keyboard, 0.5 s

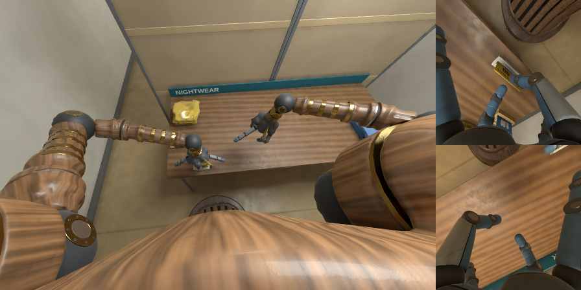R 226 742 445, -18 98 6, -40 -13 91, 50, tips 0 -35 179, 146 0 158, 0 35 179, -146 0 158. L -112 870 307, 0 100 0, 10 0 -100, 16, tips 0 18 179, 146 0 158, 0 -18 179, -146 0 158. Base. Camera 971, 0 89 45, 100 0 0

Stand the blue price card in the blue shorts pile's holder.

L> a2 r9 w3
